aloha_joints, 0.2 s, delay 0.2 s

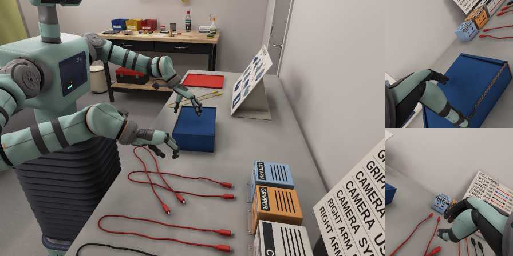R joints 22 78 -11 119 60 -54 76, 540 -337 138, 37 26 -89, 93 -15 34, 24, tips 13 19 104, 18 56 105, 3 56 105. L joints 71 28 -49 100 69 -106 93, 550 -2 102, 4 -5 -100, -98 19 -5, 81, tips 12 9 103, 18 -90 104, 5 -90 105. Torso joints 225. Base. Camera 655 -860 532, -8 86 -50, 99 10 1
[1.232, 0.495, -0.856, 1.744, 1.198, -1.859, 1.623, 1.00, 0.012, 0.009, 0.103, 0.018, -0.090, 0.104, 0.005, -0.090, 0.105, 0.388, 1.370, -0.196, 2.070, 1.051, -0.944, 1.327, 0.30, 0.013, 0.019, 0.104, 0.018, 0.056, 0.105, 0.003, 0.056, 0.105, 0.225, 0.000, 0.000, 0.000]

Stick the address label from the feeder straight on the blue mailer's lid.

[1.203, 0.651, -0.762, 1.737, 1.265, -1.521, 0.931, 0.93, 0.013, 0.003, 0.104, 0.018, -0.084, 0.105, 0.003, -0.084, 0.105, 0.253, 1.595, -0.131, 1.859, 1.313, -0.699, 0.965, 0.28, 0.013, 0.021, 0.104, 0.018, 0.057, 0.106, 0.003, 0.057, 0.105, 0.225, 0.000, 0.000, 0.000]
